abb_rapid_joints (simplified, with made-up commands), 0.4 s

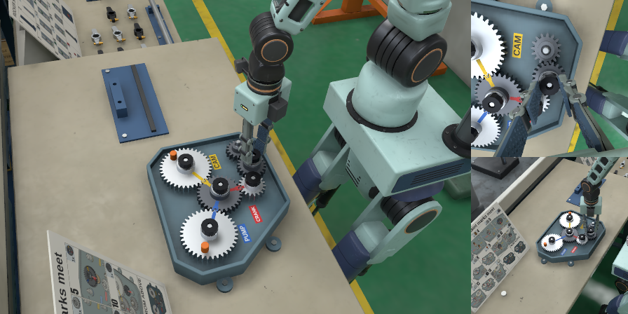R joints -12 9 -19 146 6 26 -127, 298 -32 101, 0 -1 -100, -91 -42 0, 31. Torso joints 405. Base. Camera 605 551 828, -27 -60 -75, -94 34 7
MoveAbsJ [-12.3,8.9,-19.4,145.6,5.8,26.2,-126.8], v10, fine, tool0;
g_MoveTo 31.3;
Set_torso [404.9];
Set_base [0.0,0.0,0.0];

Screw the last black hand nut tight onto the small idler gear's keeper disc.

g_MoveTo 46.3;
